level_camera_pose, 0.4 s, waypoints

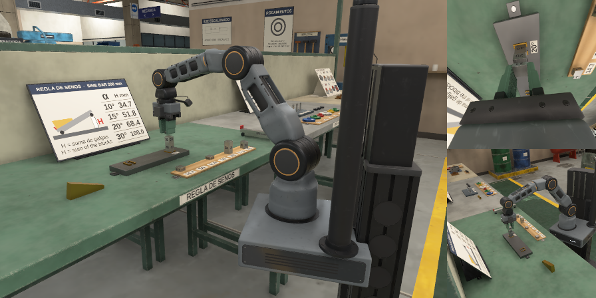R -211 256 1171, 0 100 0, 80 0 -60, 23. Base. Camera 363, 0 27 96, 100 0 0
R447564543500600500580500440023 B500500500

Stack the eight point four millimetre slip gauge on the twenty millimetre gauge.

R448567543500600500580500440000
